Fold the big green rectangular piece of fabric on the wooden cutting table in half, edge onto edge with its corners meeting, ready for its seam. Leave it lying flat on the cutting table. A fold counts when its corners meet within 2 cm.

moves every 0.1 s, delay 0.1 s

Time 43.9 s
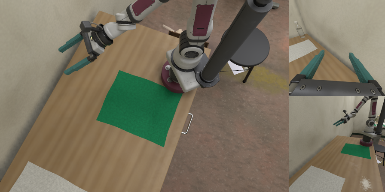C572 R430660331414540468467504594080

hold
R503504496501499498500
R509512491504497496496
R515519485506494493500
R518524481507492491494
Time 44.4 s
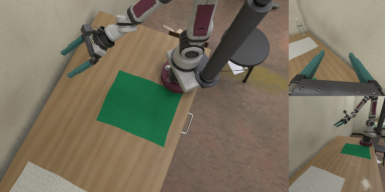C572 R433664327418546467463502593076

R521529478508491490500
R523533475509490490500
R523534472510488489500
R524534471509488489496
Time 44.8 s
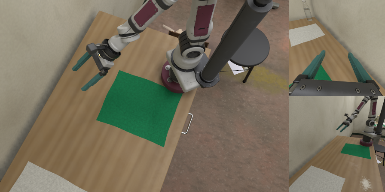C572 R442677317431562463450496587074

R526535472509487489500
R527535472508487490500
R529536472508486490500
R530536473507485490496
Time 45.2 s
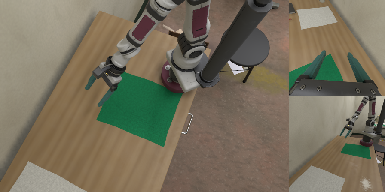C572 R453691306448576461435494576070

R532535474506485490500
R534534475506485491500
R534534476505484492500
R532534477505484492496
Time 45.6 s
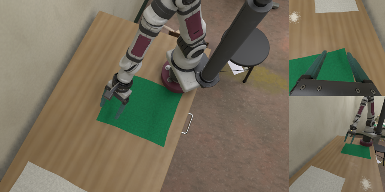C572 R467705295466585459420497559066

R528532480505485493500
R522530483504485494500
R516526487504487496500
R510521491503490498500
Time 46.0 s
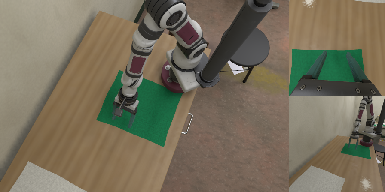C572 R476718288482590460409500542062

R506513495502493499500
R502506498501497499497
R501501499500499500497
R500500500500500500497
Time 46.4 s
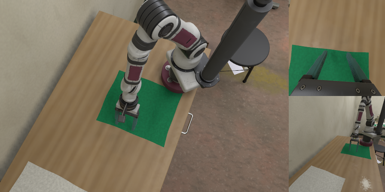C572 R477721287485591461407500536059

hold
hold
R500501499
R500507498499500500500
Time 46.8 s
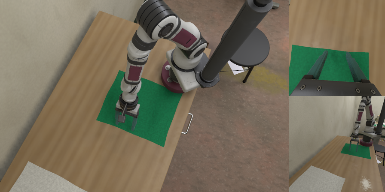C572 R477721286485591461407500536059

R500514496499499500500
R499518496499499500500
R498518497
R498516499
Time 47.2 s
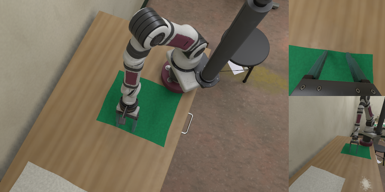C572 R477728285485590460406501535059

R499512499499500501500
R496506494497500502500
R492501488495500502500
R487501480491500503500
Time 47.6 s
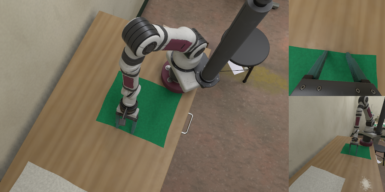C572 R475731283484589456406500535059

R483501474487501504500
R480500471484501506500
R478500468482501507500
R477500465482501507500
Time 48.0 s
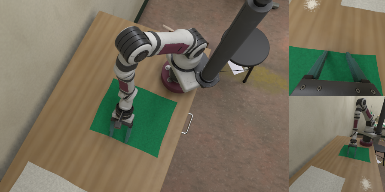C572 R467731271477576439407500536059

R475500463482501506500
R473501461485501505500
R473501460489501504500
R475501462492501503500
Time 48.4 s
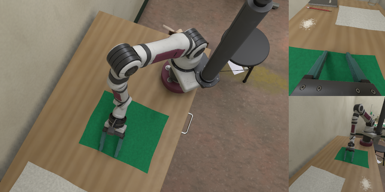C572 R456730255471560426407500537059

R479501467494501502500
R483501474496501501500
R488500481498501501500
R493495490
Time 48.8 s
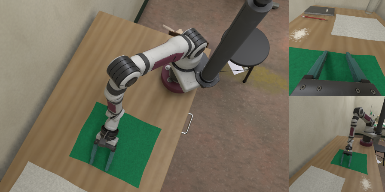C572 R449730244468554422407500538059

R498488496499501500497
R503481500500501500500
R509477502501502501496
R518476503502502501500
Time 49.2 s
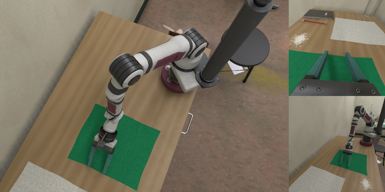C572 R450723244466554423408499540055

R527476504503501500497
R536479506503500498500
R543483507503499497500
R546488508504498497500
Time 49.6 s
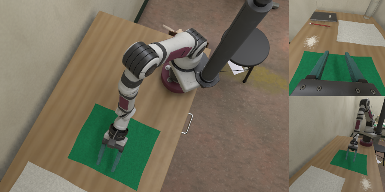C572 R464714246466558426409499541052

R548491508504497497495
R549495509504497496500
R549498509505497496500
R545501508505497497500
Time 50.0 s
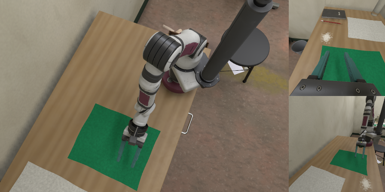C572 R484712250471564429407500538047

R540503507504497498495
R532506506504498498500
R524508504504500498500
R514506502
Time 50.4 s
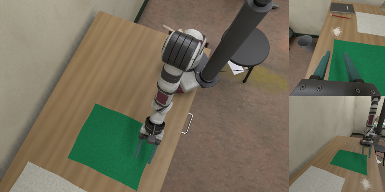C572 R498714253474569432407500536042

hold
R501500500
hold
R500502499500500500494
R499514496496502501500
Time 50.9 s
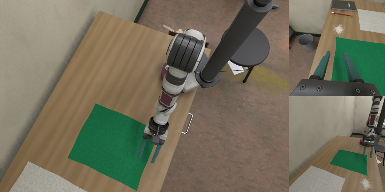C572 R499714253474569433407501536042

R499526494491504502500
R501533497490503504494
R503532502491502505494
R502524504494501504500
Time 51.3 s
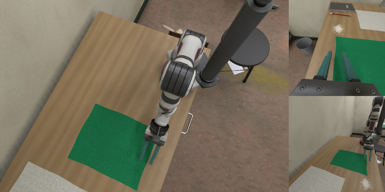C572 R499725251469561427408501540030

R501516502498500502494
R500508501
R499503501500500500494
R497502501
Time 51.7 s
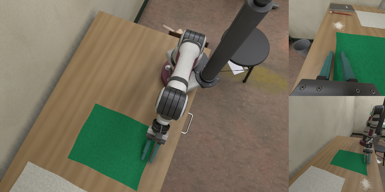C572 R499730252467557425408500540019

R496502502501500499494
R495502502
R495502502501500499496
R495502502
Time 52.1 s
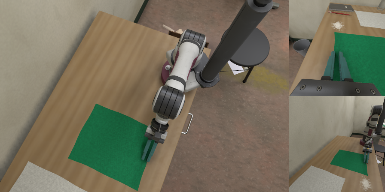C572 R498730253467557425408500540007

R495502502501500500497
hold
hold
hold
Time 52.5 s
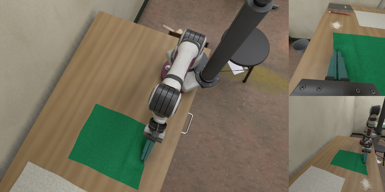C572 R497730253467557425408500540002

R499494501501500497500
R498487502501499494500
R496481501500498492500
R494478501499499492500
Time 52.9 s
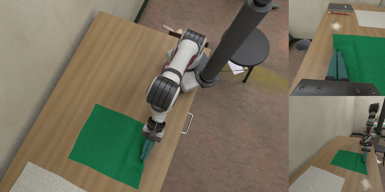C572 R496726254472559424408506539002

R491476503499499492500
R488475505499499493500
R483475507497500493500
R479474508496501494500
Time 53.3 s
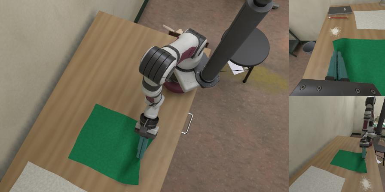C572 R491715256479560423409517538002

R474476510495501494500
R470478513495501494500
R466482515495502493500
R463486516495502492500
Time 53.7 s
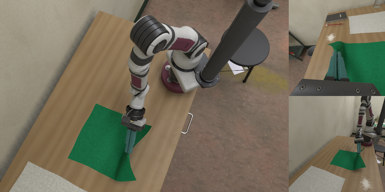C572 R479706261483556419412528538002

R461492517495502492500
R460497518495501491500
R460503518495501490500
R461509517496501489500
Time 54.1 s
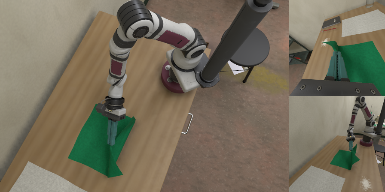C572 R462704269489552415417543537002

R464514515496501488500
R467517513495500488500
R472520511496500489500
R477522510497501490500
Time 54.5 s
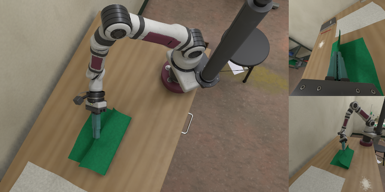C572 R448711274498547412426559533002

R482523508498501492500
R487523505498500494500
R491521503
R493520502501500499500
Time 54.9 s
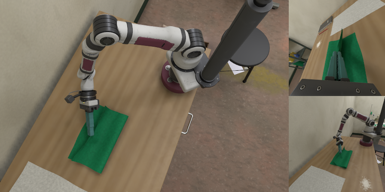C572 R442721277503544410432566531002

R496517501502500499500
R498514501503501500500
R499508500
R500503500501500500500
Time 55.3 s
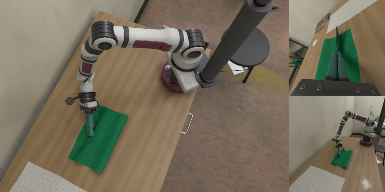C572 R441726278503547412432566533002

hold
hold
hold
R497500501
R494500502500500500514
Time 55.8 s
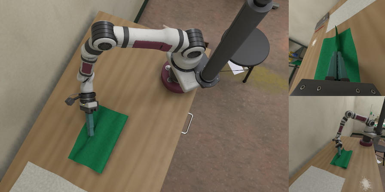C572 R441727278503547412432566533002

R495499502
R498498501500500500524
R498496501
R497494501500500500514
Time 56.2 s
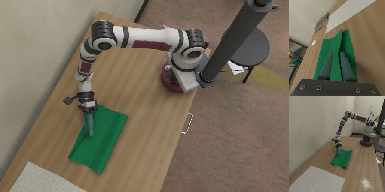C572 R439726278503547412432566533030

R494486503
R490475504500501501509
R488461505499501501500
R488452505499501501508
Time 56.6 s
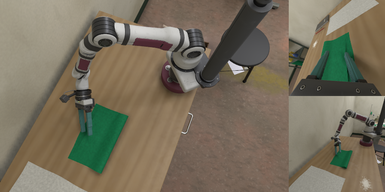C572 R436718280502547412432565534052

R491457504499500501500
R494467503499500501500
R496482501
hold
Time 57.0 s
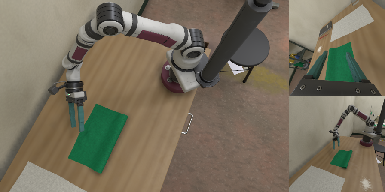C572 R432702281501547412431564533060

hold
hold
hold
hold
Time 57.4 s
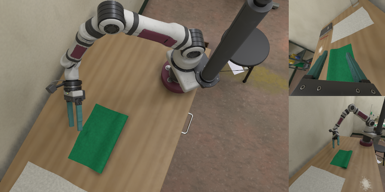C572 R432702281501546411431565533060

hold
hold
hold
hold
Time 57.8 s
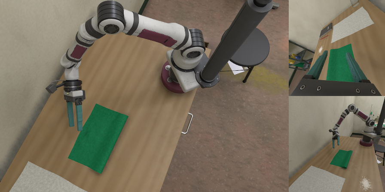C572 R432702281501546411431565533060

done
